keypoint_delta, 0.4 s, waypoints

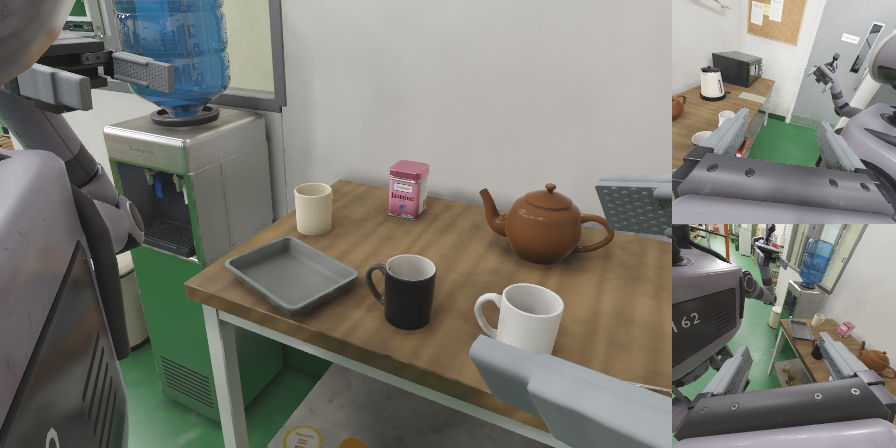R 102 113 172, -55 27 79, 68 -41 61, 94. L -206 83 477, 90 13 -41, -41 -3 -91, 94. Camera 488, 0 44 90, 100 1 0

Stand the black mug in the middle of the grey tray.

R500500500 L605466523474509481491538470
